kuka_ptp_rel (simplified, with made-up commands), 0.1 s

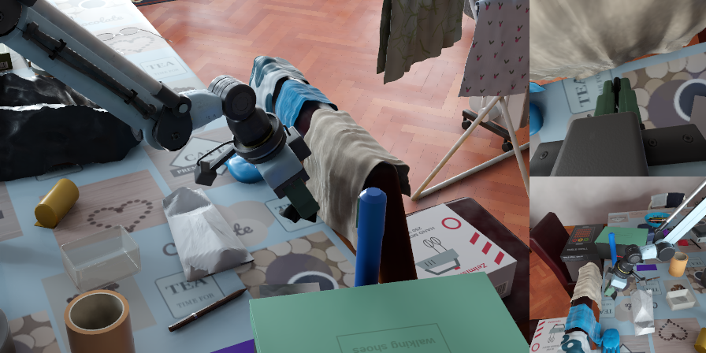R joints -26 31 138 -7 62 14, 459 195 715, 46 11 -88, 23 -97 0, 9. Camera 290 -704 1379, 10 82 -56, 99 -13 -1

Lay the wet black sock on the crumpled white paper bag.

PTP_REL {A1 -0.99, A2 -4.14, A3 -0.85, A4 -0.25, A5 0.10, A6 0.55}
GRIP(4.4)
